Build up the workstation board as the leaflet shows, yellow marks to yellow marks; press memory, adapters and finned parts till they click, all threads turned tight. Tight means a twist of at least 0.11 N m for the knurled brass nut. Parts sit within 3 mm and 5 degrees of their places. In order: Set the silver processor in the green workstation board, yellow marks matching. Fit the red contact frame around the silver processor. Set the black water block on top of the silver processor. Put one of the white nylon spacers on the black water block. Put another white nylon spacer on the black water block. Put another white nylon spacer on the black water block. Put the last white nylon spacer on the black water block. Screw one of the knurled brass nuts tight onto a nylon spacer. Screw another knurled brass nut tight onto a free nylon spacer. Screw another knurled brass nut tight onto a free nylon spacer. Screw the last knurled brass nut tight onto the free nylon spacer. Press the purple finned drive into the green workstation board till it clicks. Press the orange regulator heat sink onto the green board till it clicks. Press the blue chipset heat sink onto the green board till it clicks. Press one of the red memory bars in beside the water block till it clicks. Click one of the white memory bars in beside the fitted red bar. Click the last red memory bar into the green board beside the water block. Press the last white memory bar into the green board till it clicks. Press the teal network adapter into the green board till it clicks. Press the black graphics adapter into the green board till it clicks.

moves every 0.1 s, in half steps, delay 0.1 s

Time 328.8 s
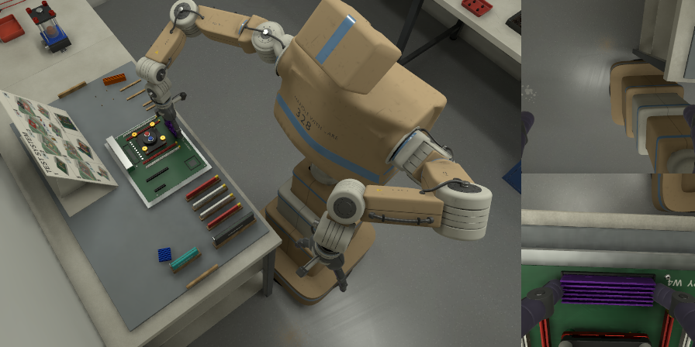C562 R417834479501600500560499420074t500454646i500544646e445738516 L536757324500600500432500573126t500575646i500426647e592678328

R502496500
R502496502
hold
hold
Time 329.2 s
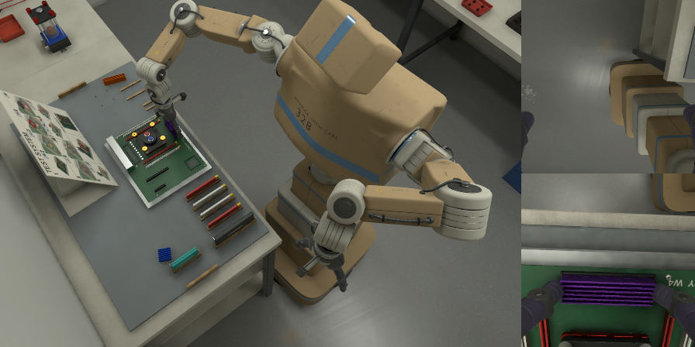C562 R417834479501600500560499420074t500454646i500544646e445738516 L536757324500600500432500573126t500575646i500426647e591678328

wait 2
Rt500520498i500471495
Rt500508500i500489500
Rt500499500i500501500
Rt500497500i500503500
Rt500495500i500504500
Rt500493500i500506500
Rt500495500
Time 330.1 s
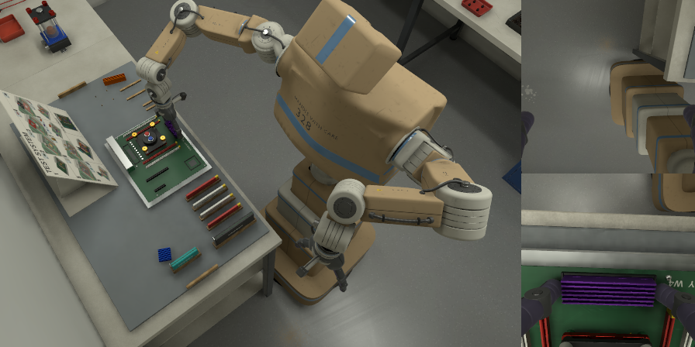C562 R417834479501600500560499420080t500451646i500548646e445738516 L536757324500600500432500573126t500575646i500426647e592678328

Rt500498500i500503500
hold
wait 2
R504490499
R502482500t500502500i500499500
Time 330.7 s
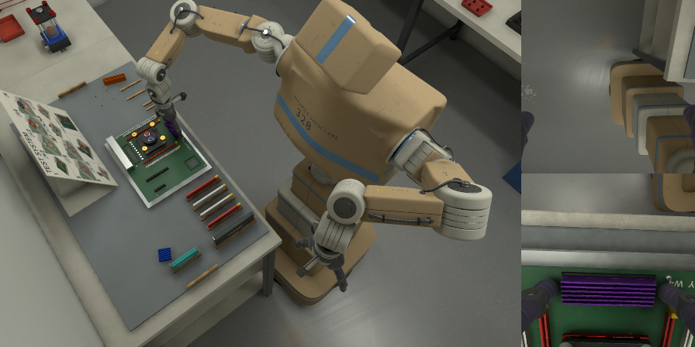C562 R417834479501600500560499420089t500447646i500552647e445738516 L536757324500600500432500573126t500575646i500426647e592678328

R502478500t500506500i500493500
R502480500t500502500i500498500
R502486500t500506500i500492500
Rt500498500i500502500
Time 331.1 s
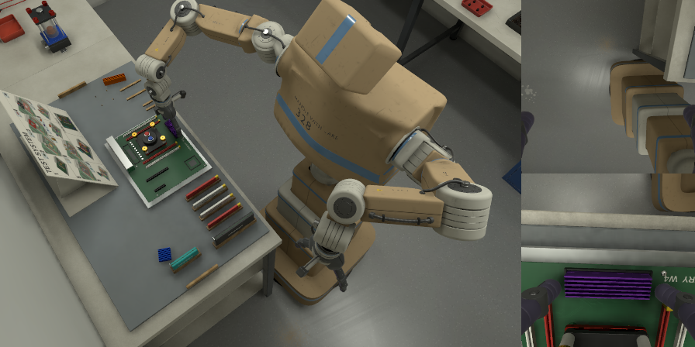C562 R417831479501600500560499420081t500451646i500548647e445737517 L536757324500600500432500573126t500575646i500426647e592678328

Ri500502500
Rt500501500i500495500
Rt500512500i500488500
hold
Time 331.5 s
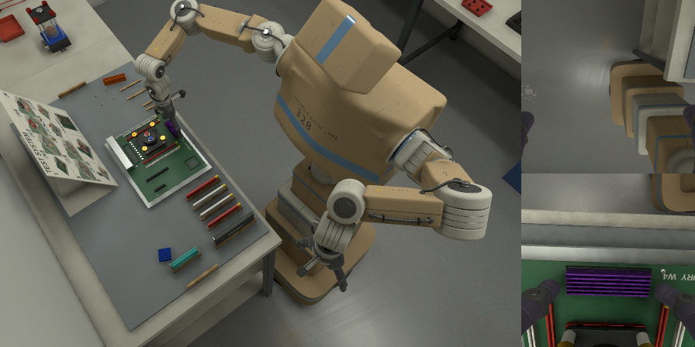C562 R416831479501600500560499420082t500450646i500548647e445737517 L536757324500600500432500573126t500575646i500426647e592678328

Rt500510500i500489500
Rt500504500i500495500
Rt500504500i500496500
Ri500495499
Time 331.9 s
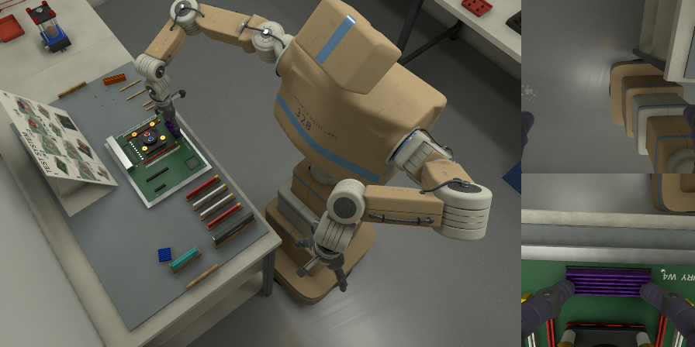C562 R416831479501600500560499420056t500463646i500535647e445737517 L536757324500600500432500573126t500575646i500426647e592678328

Rt500513498i500481496
Rt500505499i500493499
R502498500t500499500i500504501
R502502500i500510502
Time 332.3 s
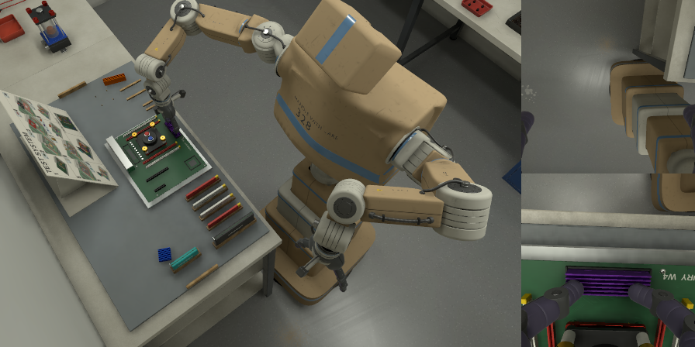C562 R416831479501600500560499420035t500472645i500523645e445737517 L536757324500600500432500573126t500575646i500426647e592678328

R504508499
R504510501
R504514501i500505501
R502518502t500498501i500506501
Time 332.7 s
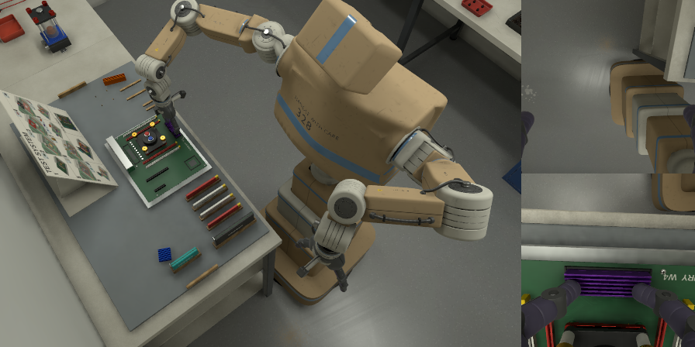C562 R416831478500600500560500420045t500468645i500529645e445737517 L537757324500600500432500573126t500575646i500426647e591678328

R502518502t500498501i500507502
Rt500497502i500508502
hold
Rt500496502i500509503
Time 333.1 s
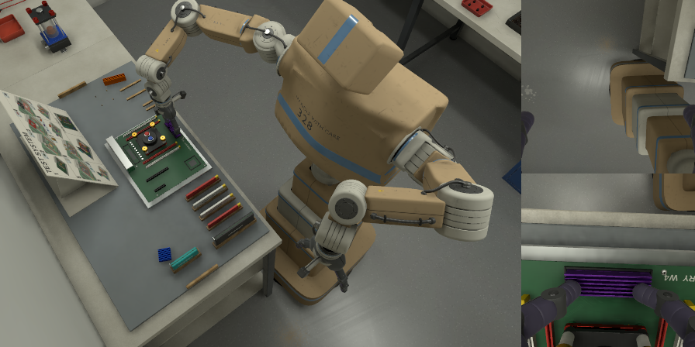C562 R416832478500600500560501420045t500468645i500529645e445738516 L537757324500600500432500573126t500575646i500426647e591678328

Ri500510503
R504508501t500495502
R502500502i500511503
R502494502t500494502i500512503
R504486501i500511502
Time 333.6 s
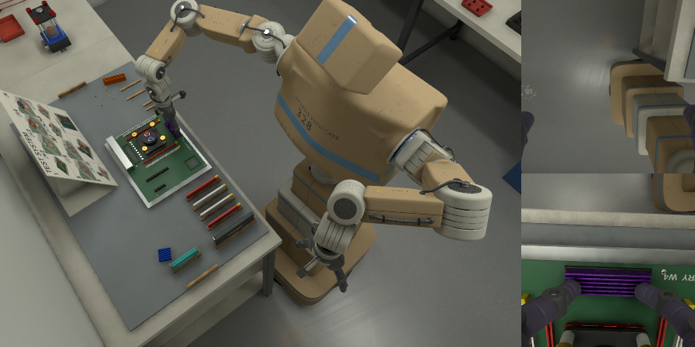C562 R416831478500600500560500420050t500467647i500533647e445738516 L536757324500600500432500573126t500575646i500426647e591679328

R504472501
R504458501t500495499i500504499
R504452499t500485498i500512498
R502454500t500479498i500517498
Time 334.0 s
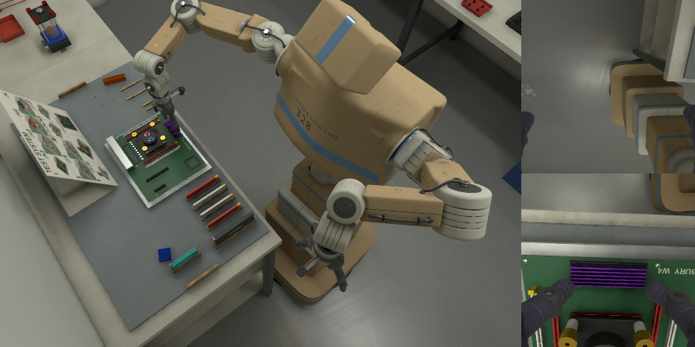C562 R416825479500600500560499420066t500460647i500542648e445736518 L536757324500600500432500573126t500575646i500426647e592678328

R502464502i500514499
R502476500t500491500
R504486499
hold
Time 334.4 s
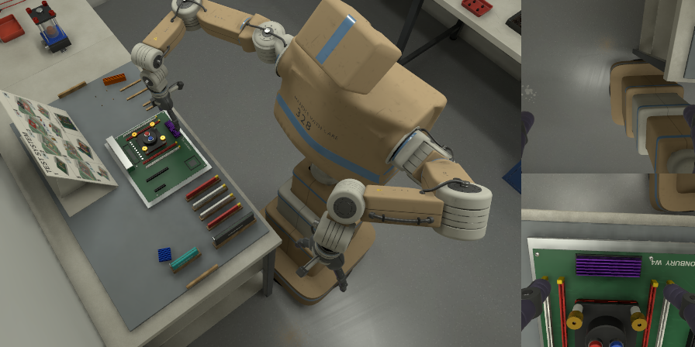C562 R416819479500600499560499420100t500441646i500557647e446734519 L536757324500600500432500573126t500575646i500426647e592678328

hold
hold
hold
B499496503
B496487508
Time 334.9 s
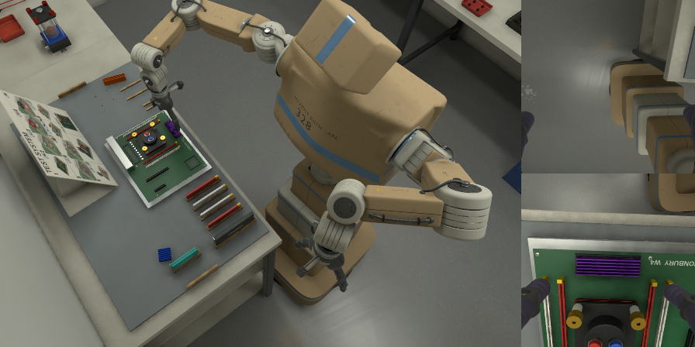C562 R416819479501600500560499420100t500441646i500557647e446734519 L536757324500600500432500573126t500575646i500426647e592678328

B492477514
B489467520
B488460525
B486454529
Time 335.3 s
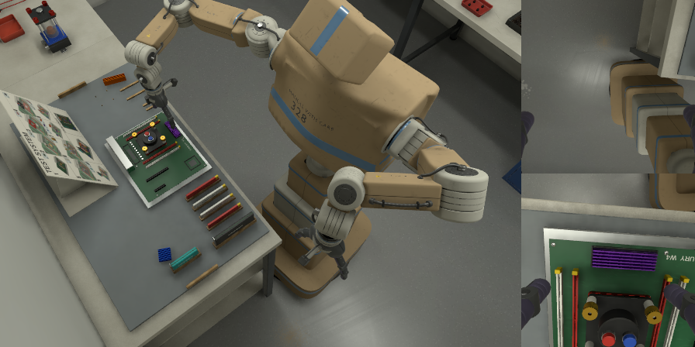C562 R410819482500600500564500423100t500441646i500557647e439734523 L537757333500600500428500570126t500575646i500426647e592678337

B484449532
B484446533
B484446533
B484448532
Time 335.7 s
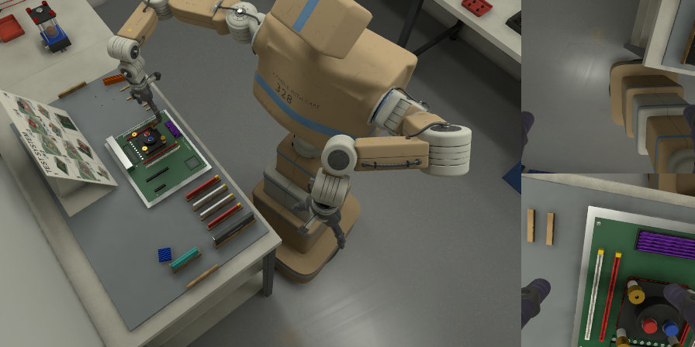C562 R396819488501600500571499429100t500441646i500557647e421734531 L536757352500600500422500563126t500575646i500426647e590678360

B485452529
B487458526
B490467521
B492475516
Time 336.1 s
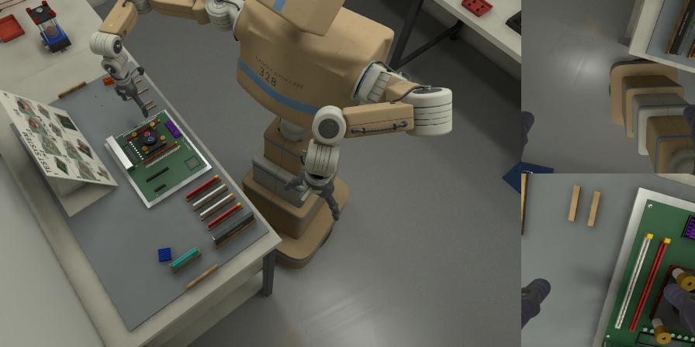C562 R382819492501600500576499435100t500441646i500557647e404734537 L533756368500600500417500556126t500575646i500426647e587678381

B495484509
hold
hold
hold
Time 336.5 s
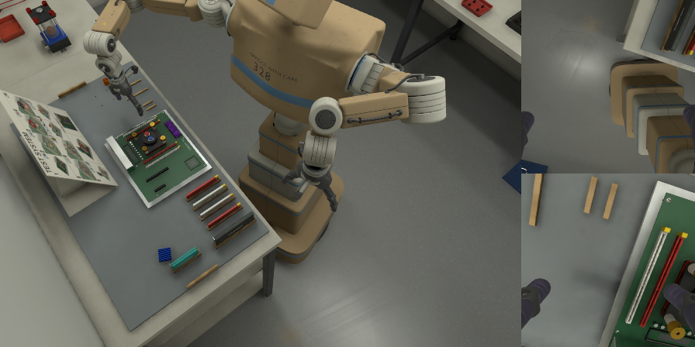C562 R379819493501600500578499437100t500441646i500557647e397734539 L532757372500600500416500554126t500575646i500426647e585679389

hold
hold
hold
hold
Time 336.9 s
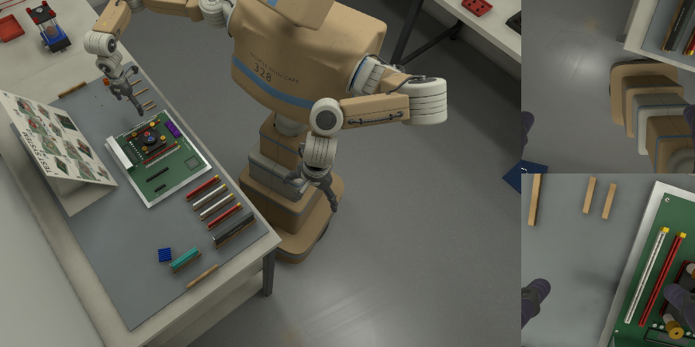C562 R379819493501600500578499437100t500441646i500557647e398734539 L532757372500600500416500554126t500575646i500426647e585678389

hold
R497496507500494500500
R487498517500488500500
R470500534500478500500
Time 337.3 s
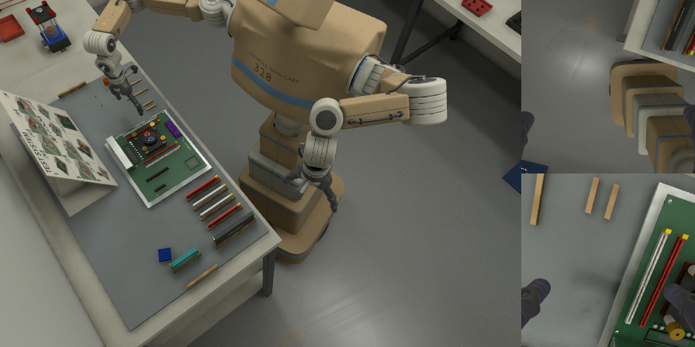C562 R378819494501600500579499439100t500441646i500557647e398734539 L532757372500600500416500554126t500575646i500426647e585678389

R454502549500468502500
R442502562500458502500
R438502569500452502500
R439502575500448502500
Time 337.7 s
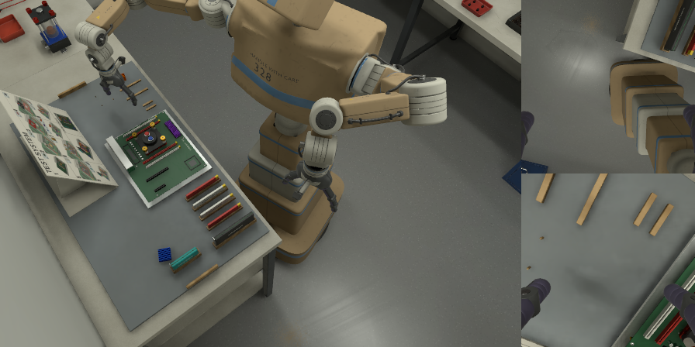C562 R367820505501600500592499461100t500441646i500557647e399733542 L532757372500600500416500554126t500575646i500426647e585678389

R446502579500450502500
R457502585500450502500
R464502592500448502500
R471504595500448502500
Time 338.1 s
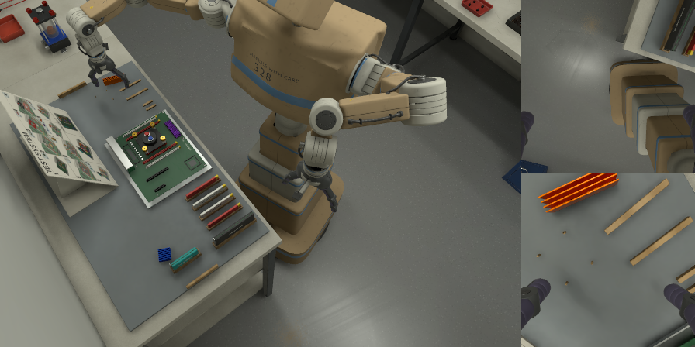C562 R356821522501600500600499496100t500441646i500557647e399733545 L532757372500600500416500554126t500575646i500426647e585678389

R476504590500452502500
R482508577500460502500
R486512557500468502500
R492512534500480502500
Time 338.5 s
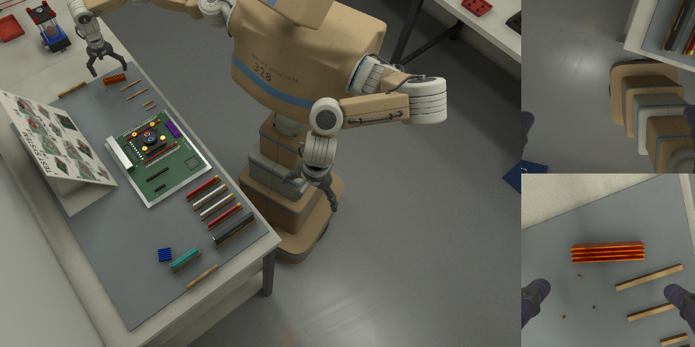C562 R351824539501600500596500527100t500441646i500557647e400734547 L532757372500600500416500554126t500575646i500426647e585678389

R499508514
R503502504500498502500
hold
hold
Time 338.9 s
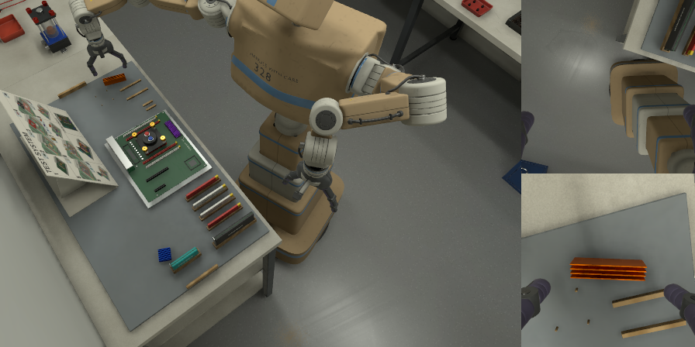C562 R350826542500600500594500534100t500441646i500557647e400735546 L532757372500600500416500554126t500575646i500426647e585678389

R504506501500500500500
R504516499
R504528499 L502498502
R504538499
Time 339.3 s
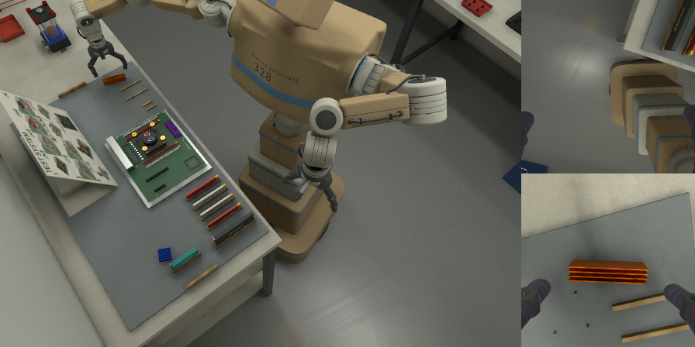C562 R350828542500600500594500534100t500441646i500557647e400735546 L532757372500600500416500554126t500575646i500426647e585678389

R504540501
R504534499500498500500
R504522501
R502514502
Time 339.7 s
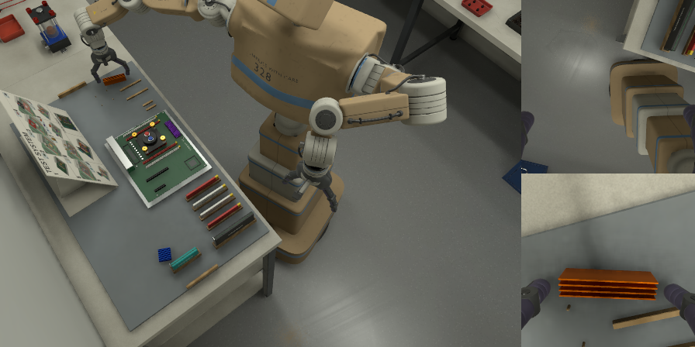C562 R350837542501600500594499535100t500441646i500557647e399740542 L532757372500600500416500554126t500575646i500426647e585678389

hold
R504498499
hold
hold
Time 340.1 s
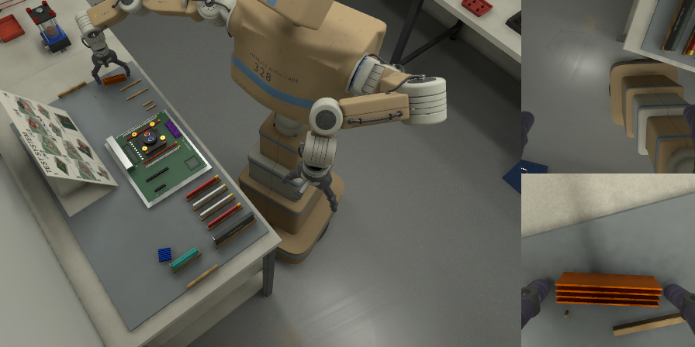C562 R350838542500600500594500534100t500441646i500557647e399741541 L532757372500600500416500554126t500575646i500426647e585678389

R504496499
Rt500508500i500494500
R504496499t500514500i500488500
R504496499i500488500
Ri500495500
Rt500499500i500491500
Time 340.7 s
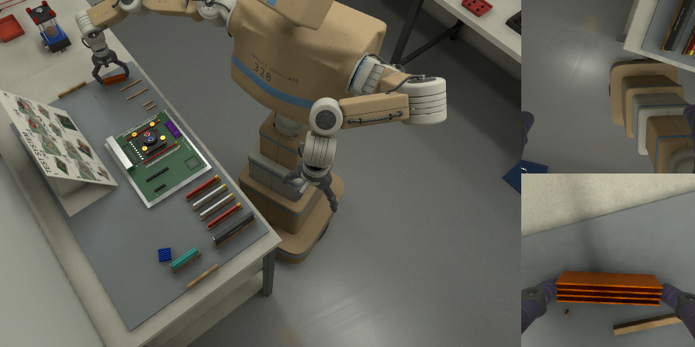C562 R350838542500600500594500534085t500450646i500551647e399741541 L532757372500600500416500554126t500575646i500426647e585678389

Rt500511500i500474498
Rt500523498i500458493
Rt500528497i500458492
Rt500533495i500456490
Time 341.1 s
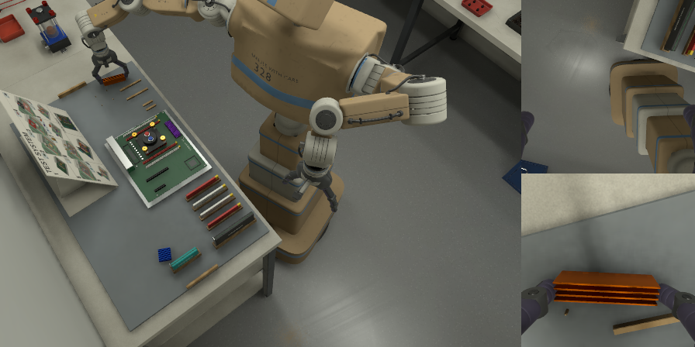C562 R350838542500600500594500534082t500449646i500547647e399741541 L532757372500600500416500554126t500575646i500426647e585678389

R504490499t500534495
R504480499t500533495i500456489
R506464499
R509452492500496500500
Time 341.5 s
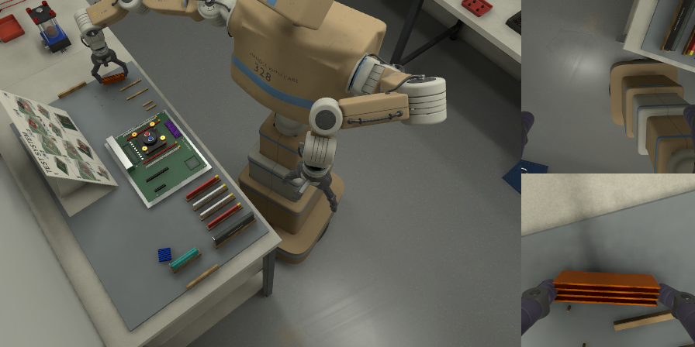C562 R350836542500600500594500535081t500449646i500547647e399740542 L532757372500600500416500554126t500575646i500426647e585678389

R514450475500484500500
R520454454500472500500
R529468429500458500500
R536480410500446500500
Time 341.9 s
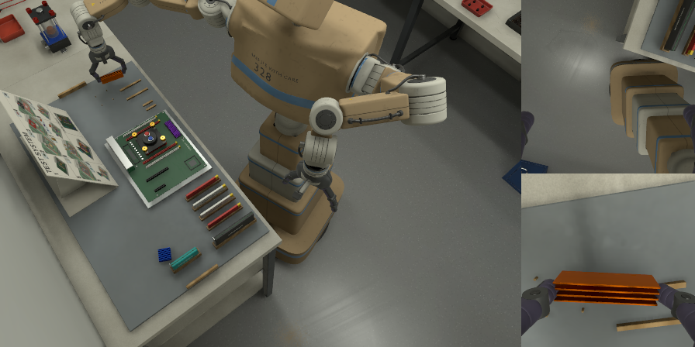C562 R353827535500600500588500548081t500449646i500547647e400735546 L532757372500600500416500554126t500575646i500426647e585678389

R537488402500442500500
R538490399500440500500
R540490397500440498500
R538490399500440498500
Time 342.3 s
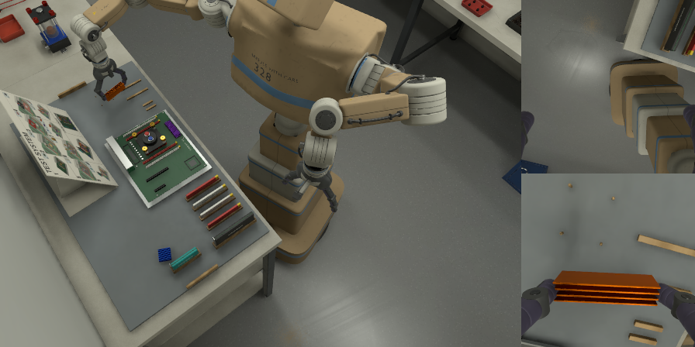C562 R360825514499600501560500580081t500449646i500547647e399734544 L532757372500600500416500554126t500575646i500426647e585678389

R540490397498438498500e484500446
R538490399498440500500
R538490397498440500500
R538492399500440500500
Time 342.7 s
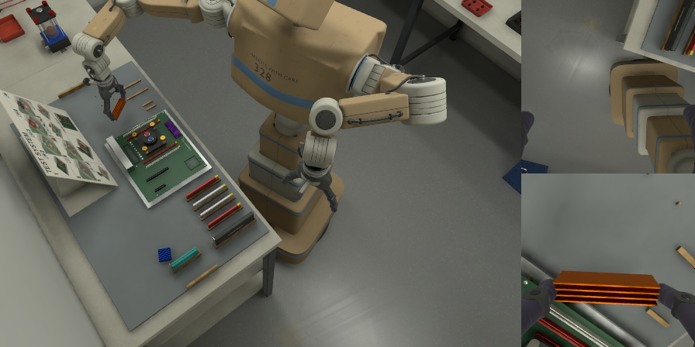C562 R367824492499600500519500598081t500449646i500547647e396734534 L532757372500600500416500554126t500575646i500426647e585678389

R538490399500440500500e490494416
R538490399500440500500e495480409
R538488399498440500500e499474407
R537492404498442500500e505484407
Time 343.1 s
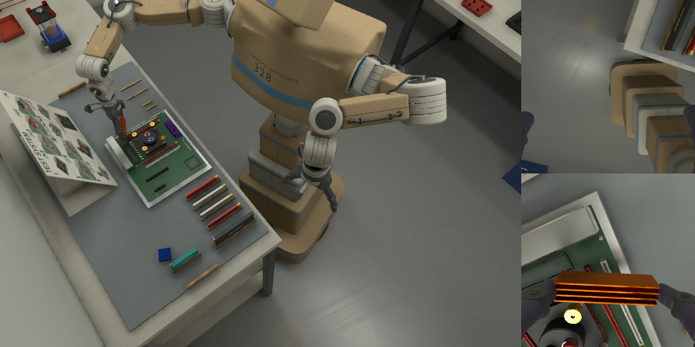C562 R374822470500600500475500597081t500449646i500547647e394733517 L532757372500600500416500554126t500575646i500426647e585678389

R533500414500448500500e512496410
R526512432500460500500
R518522456498474500500
R512530477498486500500
